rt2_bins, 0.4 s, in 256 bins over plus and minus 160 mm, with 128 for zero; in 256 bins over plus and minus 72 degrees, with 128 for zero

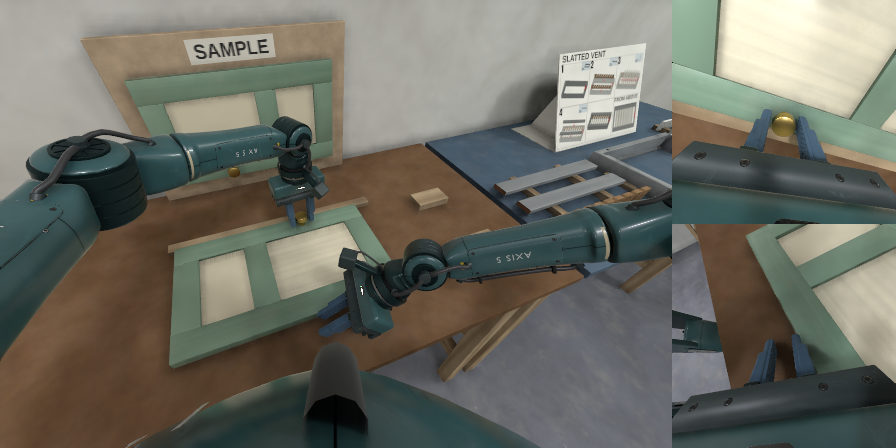R 336 17 19, -9 71 -70, 99 11 -2, 23. L 586 82 39, 0 0 -100, -45 89 0, 35. Base. Head 0 45. Camera 110 -1 490, 71 0 -70, 0 -100 0

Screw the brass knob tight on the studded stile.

0 128 128 128 128 128 128 198 128 128 128 128 128 212 173 128 128 128 128 128
